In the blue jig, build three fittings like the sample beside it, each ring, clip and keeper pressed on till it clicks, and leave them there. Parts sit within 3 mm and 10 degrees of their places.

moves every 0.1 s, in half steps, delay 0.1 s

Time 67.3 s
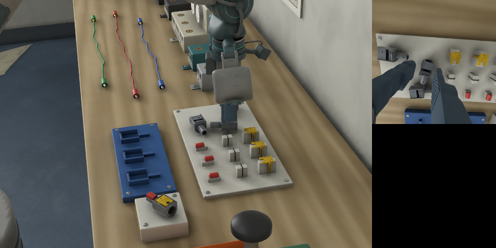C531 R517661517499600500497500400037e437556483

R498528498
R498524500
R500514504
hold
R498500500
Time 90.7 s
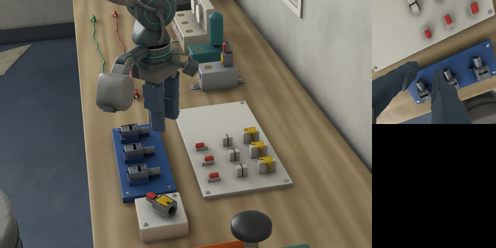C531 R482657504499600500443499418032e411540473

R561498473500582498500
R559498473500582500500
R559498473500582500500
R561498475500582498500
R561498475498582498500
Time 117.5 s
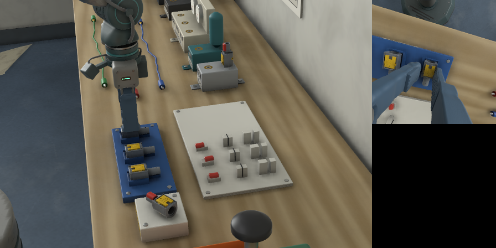C531 R465661518499600501484498599027e403538475

R498496500
R498492498
R500492486498498500500
R503494476496498500500
R500502478
R498508490
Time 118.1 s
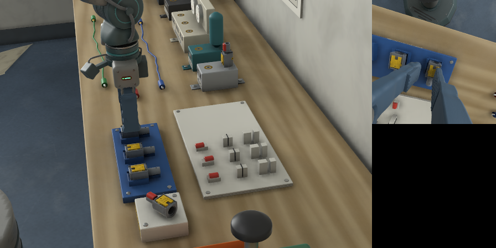C531 R465660515499600500483500599027e402538474

R498512498
R498516500
R498524500
R498530500
hold
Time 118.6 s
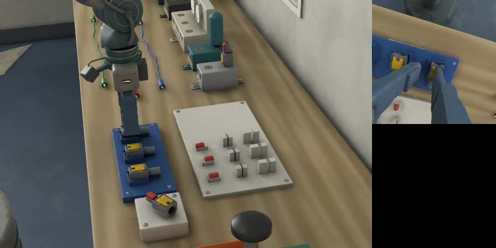C531 R465662514500600500483500599027e403538475

hold
R498512500
R498498500
R498488500
R504480496500500498495
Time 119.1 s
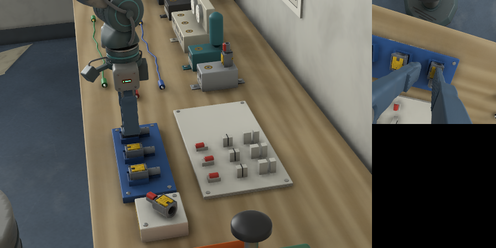C531 R465661514499600500483500599027e403538474

R528474481502502490500
R561472465506502484500
R589480450508502478500
R603490444511502476500
R605498440509502474500
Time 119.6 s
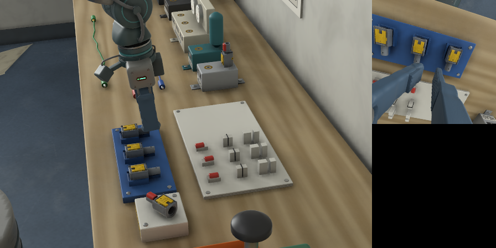C531 R479657507510599504484498599022e402537471

R605498440509502474500
R605496442509500474500
R607496440509500474500
R607498440507502472500
R603498442507502474500
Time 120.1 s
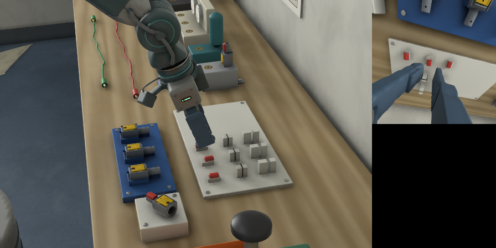C531 R506656492530594512484492598022e410539467

R585506454506500478500
R565512463504500482500
R536518479502500486500
R516516490502500490500
R502512498
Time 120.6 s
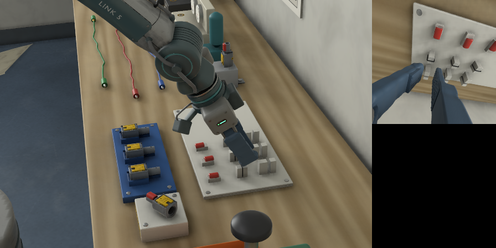C531 R523660483544588516483491598022e420543464

hold
hold
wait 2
R498508498
R496518498502500500500
R496522498
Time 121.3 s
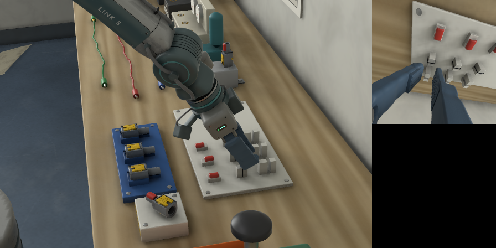C531 R523662483546587517483490598022e422544464

R496516498
R498510498
R498504498
R498500498
hold
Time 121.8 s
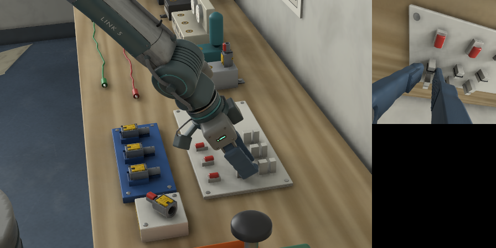C531 R523666483545587517483490598022e424545464

hold
R498496500500500500491
hold
hold
hold
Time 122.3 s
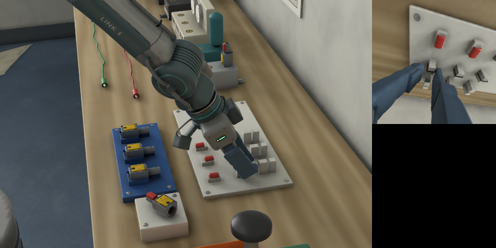C531 R523665483545587517483490598016e424544464

hold
hold
R498498500500500500504
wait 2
R500498500
R500500498
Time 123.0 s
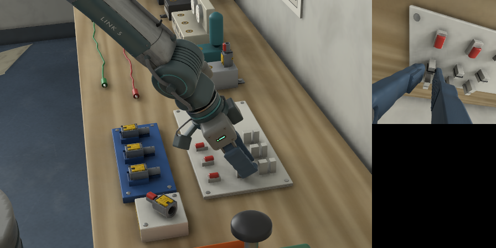C531 R523666483545587517483490598020e424544464

hold
hold
hold
R498498500500500500494
hold
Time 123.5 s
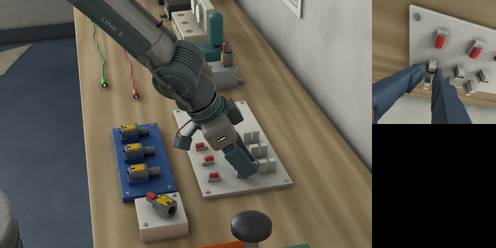C531 R523666483545587517483490598020e424545464

hold
hold
hold
R498496500500500500497
hold
hold
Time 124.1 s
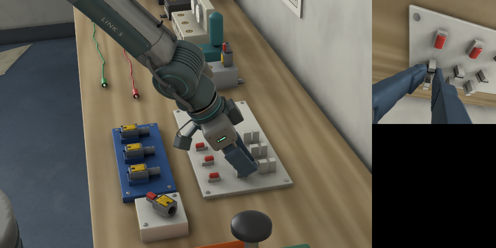C531 R523666483545588517483490598016e424545464

hold
R500490498
R500482498
R498472498
R494466500
R474462499
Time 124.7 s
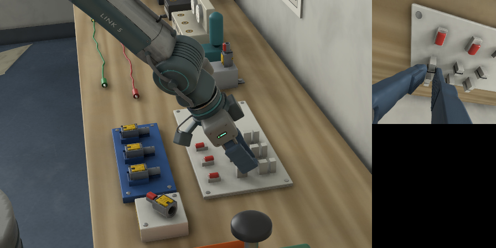C531 R523663482545588517483490598016e423544463

R448462499500500502500
R422472498500500504500
R408486498498500504500
R402496498498500504500
R400500498500500506500
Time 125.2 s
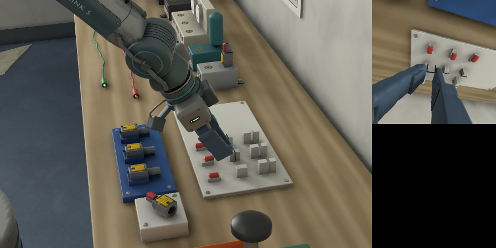C531 R510656482544588517483490598016e408538462

R400500498500500506500
R404500498500500506500
R418502498
R438504497500500504500
R462508497
